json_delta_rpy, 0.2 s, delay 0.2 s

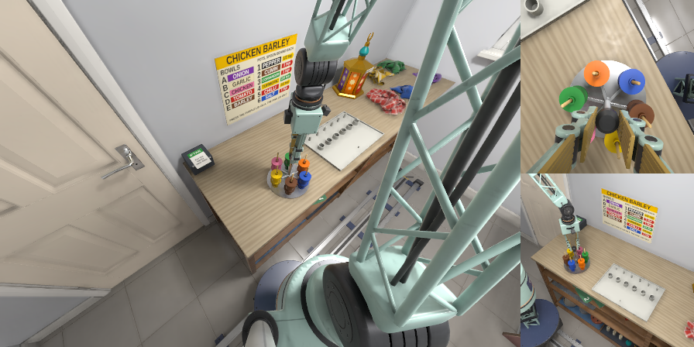R 524 32 193, 0 0 -100, -100 5 0, 33. Base. Camera 52 205 736, 58 -4 -81, -7 -100 0

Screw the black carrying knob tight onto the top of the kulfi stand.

{"arm": {"position": {"x": 0.4, "y": 0.0, "z": -0.1}, "rotation": {"roll": 0.0, "pitch": -0.1, "yaw": -17.7}, "grip": 0.14}}
